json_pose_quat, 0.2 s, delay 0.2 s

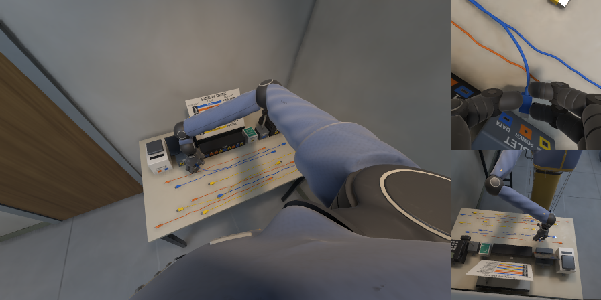R 693 -65 65, 12 -10 -99, -50 85 -15, 7, tips 0 -15 159, 15 12 160, -15 16 161. Base. Camera 128 -34 938, 56 -23 -79, -38 -92 0
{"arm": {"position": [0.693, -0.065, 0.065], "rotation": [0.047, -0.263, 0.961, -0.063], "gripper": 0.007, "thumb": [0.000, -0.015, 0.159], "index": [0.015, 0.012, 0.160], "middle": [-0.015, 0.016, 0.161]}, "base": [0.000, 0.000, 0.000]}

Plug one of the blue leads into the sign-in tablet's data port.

{"arm": {"position": [0.699, -0.063, 0.045], "rotation": [0.043, -0.119, 0.989, -0.073], "gripper": 0.000, "thumb": [0.000, 0.000, 0.148], "index": [0.015, 0.000, 0.152], "middle": [-0.015, 0.001, 0.152]}}
